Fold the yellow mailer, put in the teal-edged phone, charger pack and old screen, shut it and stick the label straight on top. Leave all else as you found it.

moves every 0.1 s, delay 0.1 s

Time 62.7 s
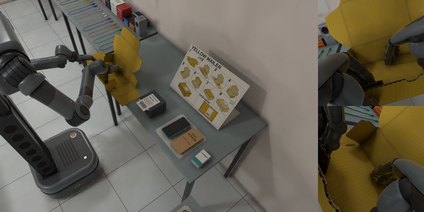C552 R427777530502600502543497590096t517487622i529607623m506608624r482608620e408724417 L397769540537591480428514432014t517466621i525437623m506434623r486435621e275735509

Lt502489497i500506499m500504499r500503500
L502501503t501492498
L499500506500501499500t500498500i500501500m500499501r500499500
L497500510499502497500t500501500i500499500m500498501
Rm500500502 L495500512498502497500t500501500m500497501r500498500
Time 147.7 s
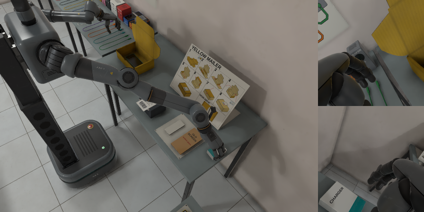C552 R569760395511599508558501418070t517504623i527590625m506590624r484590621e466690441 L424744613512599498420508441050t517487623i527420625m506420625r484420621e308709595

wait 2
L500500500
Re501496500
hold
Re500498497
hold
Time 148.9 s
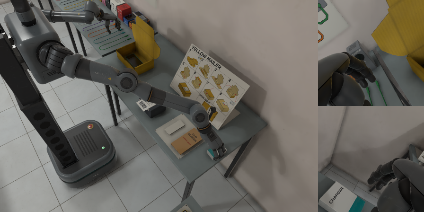C552 R569760395511599508558501418070t517504623i527590625m506590624r484590621e466690438 L424744613512599498420508441050t517487623i527420625m506420625r484420621e308709595

R499499501502502495500e484540494
R494498494503505494500t500501500i500499500m500499500
R492498493504506493500
R494499497505505493500
R497500499503503495500
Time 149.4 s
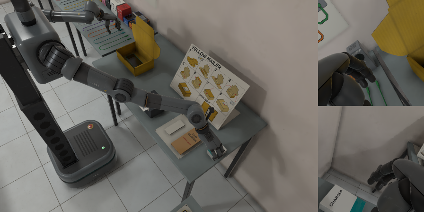C552 R568759394520597511553499415069t517504623i527589625m506589624r484589621e459705436 L424744613512599498420508441050t517487623i527420625m506420625r484420621e308709595

hold
R500500501
hold
hold
hold
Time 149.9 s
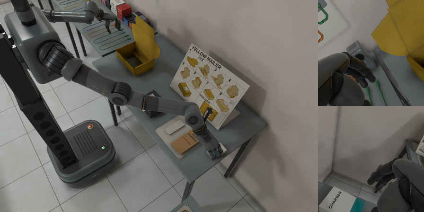C552 R567759394524596513551499414068t517504623i527589625m506589625r484589621e456709436 L424744613512599498420508441050t517487623i527420625m506420625r484420621e308709595

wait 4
R500499501
Re500502500 L500499500e500502501
Re500506500 Le500504502
Re500509500 Le500505503
Re501511500 Le501507503
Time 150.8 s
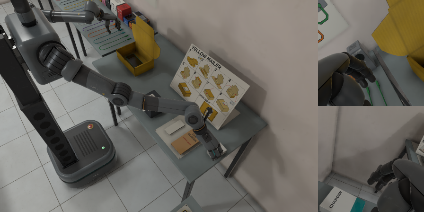C552 R567759394524596513551499414068t517504623i527589625m506589625r484589621e456710436 L424744613512599498420509441050t517487623i527420625m506420625r484420621e308710595

R500499500e501512500 Le501508504
Re501514501 Le501509504
Re501516501 Le502511505
Re502517501 L500499500e502512505
Re502517500 Le502512505
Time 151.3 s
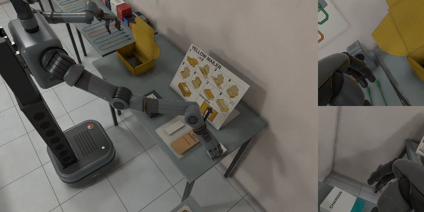C552 R567759394524596513551499414068t517504623i527589625m506589625r484589621e457718436 L424744613512599498420508441050t517487623i527420625m506420625r484420621e308714597

Re502516500 Le503512505
Re503515500 Le503513505
Re503515501 Le503512505
Re504514501 Le503512505
Re504513500 L500500501e504512505
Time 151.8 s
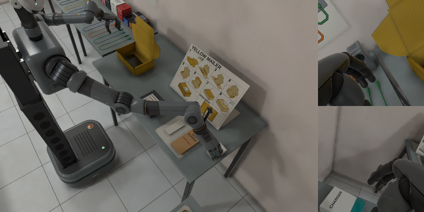C552 R567759394524596514551499414068t517504623i527589625m506589625r484589621e458729437 L424744613512599498420509441050t517487623i527420625m506420625r484420621e310723600

Re503513500 Le504512505
Re504513500 Le504513505
Re504513500 Le504513504
R500500500e504512500 L500500500e505512505
Re503510500 Le504510504
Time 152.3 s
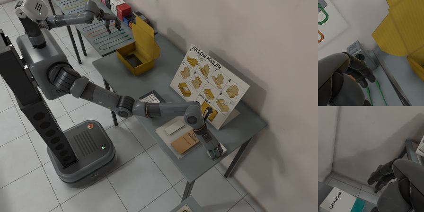C552 R567759394524596513551499414068t517504623i527589625m506589625r484589621e460736437 L424744613512599498420509441050t517487623i527420625m506420625r484420621e312730603

R500500500e503507500 Le503507503
Re502504500
L500501500
hold
hold
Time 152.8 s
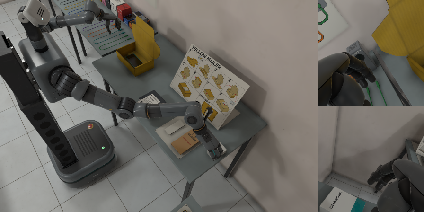C552 R567758394524596514551499414068t517504623i527589625m506589625r484589621e461738437 L424744613512599498420508441050t517487623i527420625m506420625r484420621e313732603

hold
R511516505
R520529509501500501500
R517531508
R509526504
R504522502
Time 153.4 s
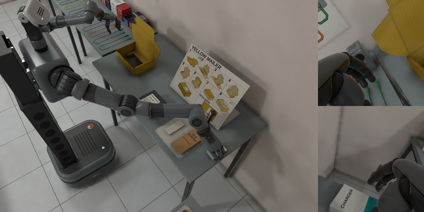C552 R573768397523596514551501414068t517505623i527589625m506589625r484589621e463733438 L424745613512599498420508441050t517487623i527420625m506420625r484420621e313732603

R503518502 L499499500
R502512501
hold
hold
R499500500
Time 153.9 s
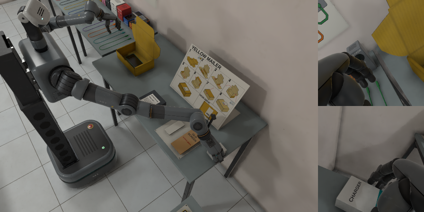C552 R574776398523596514551501414068t517505623i527589625m506589624r484589621e464732438 L424744613512599498420508441050t517487623i527420625m506420625r484420621e313732603

hold
hold
Rt500504500i500499500m500497500r500497500
Rt500506500i500496500m500495500r500495500
Rt500506500m500495500r500495500
Rt500505500i500496500m500495500r500495500
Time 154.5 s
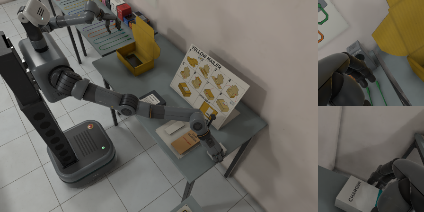C552 R574776398523596514551500414063t517508623i527588625m506587625r484587621e464732438 L424744613512599498420508441050t517487623i527420625m506420625r484420621e313732603

Rt500504500i500496500m500495500r500495500
Rt500504500i500496500m500495500r500495500
Rt500504500i500496500m500495500r500495500
Rt500499500i500495500m500495500r500495500
Ri500495500m500501500r500500501
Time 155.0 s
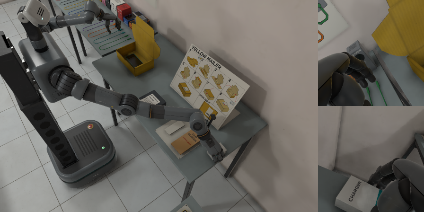C552 R574776398523596514551501414051t517513623i527581625m506580625r484580621e464732438 L424744613512599498420508441050t517487623i527420625m506420625r484420621e313732603

Ri500495500r500501500
Ri500498500m500502500
Rt500508499i500497499m500496499r500498500
Rt501517499i499493499m500493499r500498500
Rt501522497i499489498m500493499r500497500
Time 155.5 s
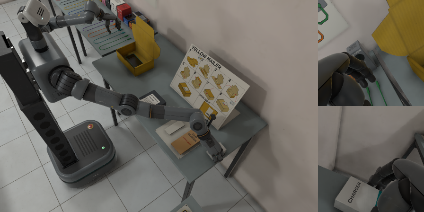C552 R574776398523596514551500414049t517513623i526577625m506578624r485578621e464732438 L424744613512599498420508441050t517487623i527420625m506420625r484420621e313732603

Rr500497499
Ri499487498m500492499
R500498500t502520497
R499490500r500497500
R498481499
R497477498
